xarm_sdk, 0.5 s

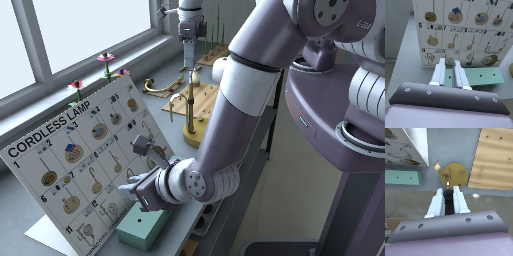R 424 -183 1086, 0 -1 -100, -17 -99 1, 23. L 541 245 984, 68 -48 -55, -57 -82 1, 20. Base. Camera 418 695 1421, 0 -84 -55, -100 0 0
right.set_servo_cartesian([424.1, -183.4, 1086.0, 179.7, -0.1, -9.7])
right.set_gripper_position(212)
left.set_servo_cartesian([540.9, 245.4, 983.7, 178.9, -56.6, -33.9])
left.set_gripper_position(184)
base.move(0.0, 0.0, 0.0)

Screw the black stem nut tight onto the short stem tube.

right.set_servo_cartesian([422.2, -182.0, 1086.1, 179.5, 0.1, -9.3])
right.set_gripper_position(157)
left.set_servo_cartesian([541.3, 245.3, 983.6, 178.9, -56.6, -33.9])
base.move(-0.1, 0.0, 0.0)
